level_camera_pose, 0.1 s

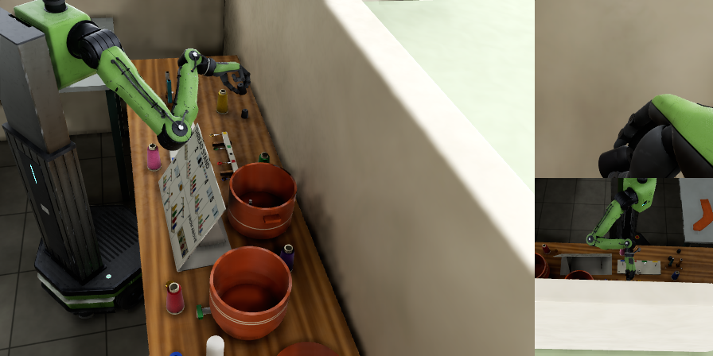R -4 995 1527, 56 83 -9, 75 -45 49, 23, tips 16 27 124, 24 65 125, 6 65 125, -10 43 56. Camera 1316, 6 69 72, 100 -9 0
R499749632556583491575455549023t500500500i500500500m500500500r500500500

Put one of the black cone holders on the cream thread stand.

R498749636556583493573455552008t501512497i499494499m500495498
